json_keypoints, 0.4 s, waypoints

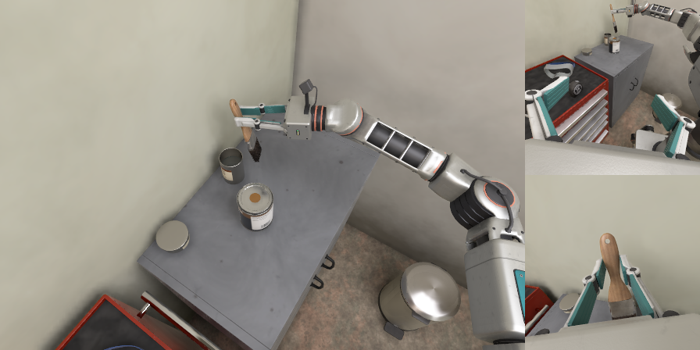R 592 -853 294, 99 -7 -15, -7 -100 -2, 28. L 395 110 330, 19 -91 -36, -98 -13 -17, 144. Camera 458 -296 900, 9 -53 -84, -99 -13 -2
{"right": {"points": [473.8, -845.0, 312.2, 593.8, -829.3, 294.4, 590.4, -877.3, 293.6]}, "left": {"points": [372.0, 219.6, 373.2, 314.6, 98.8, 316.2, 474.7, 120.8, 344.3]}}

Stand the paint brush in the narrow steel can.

{"right": {"points": [514.3, -843.8, 280.6, 633.6, -841.0, 296.6, 632.4, -861.0, 296.7]}, "left": {"points": [372.0, 219.7, 373.1, 314.6, 99.0, 316.1, 474.6, 121.0, 344.3]}}
